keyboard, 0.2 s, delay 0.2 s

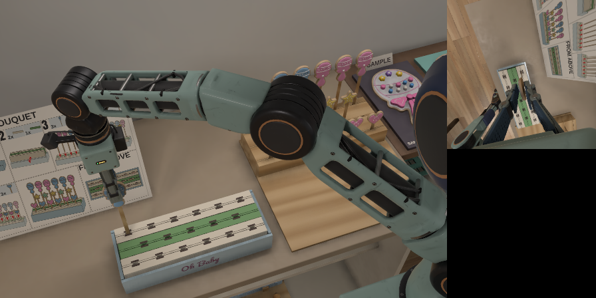R -256 839 615, 0 100 4, -32 -3 95, 18. Base. Camera 1095, -3 76 65, 100 3 0

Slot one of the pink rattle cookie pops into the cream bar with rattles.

> d5 r28 w4
